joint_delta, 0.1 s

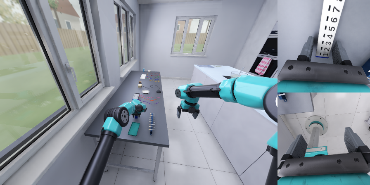R joints -9 21 103 -23 61 21, 575 -282 1079, 0 0 -100, 0 -100 0, 94. L joints -13 72 57 -34 45 38, 857 80 805, 26 2 -97, 9 -100 0, 48. Camera 61 5 1528, 87 5 -48, 6 -100 0

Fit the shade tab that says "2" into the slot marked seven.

L500500500500500500474
